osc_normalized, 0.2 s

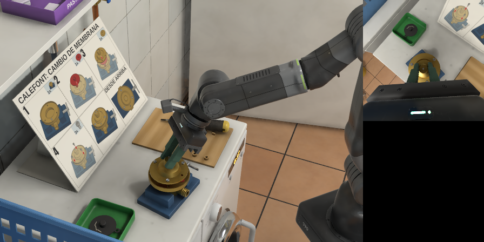R 525 -219 126, 50 -3 -86, -6 -100 0, 23. Camera 923 725 1152, -31 -68 -66, -91 40 1

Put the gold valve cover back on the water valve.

[-0.002, 0.000, -0.009, 0.000, 0.000, 0.000, 1.00]
